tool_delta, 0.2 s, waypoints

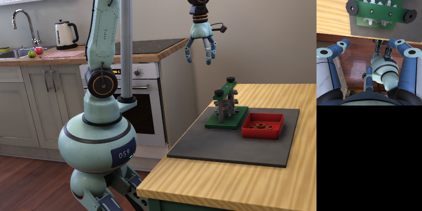R 149 321 1513, 0 100 0, -74 0 -67, 99, tips 0 -58 146, 50 29 147, -50 29 147. Base. Camera 587, -4 31 95, 99 12 0

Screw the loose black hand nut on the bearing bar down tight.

done
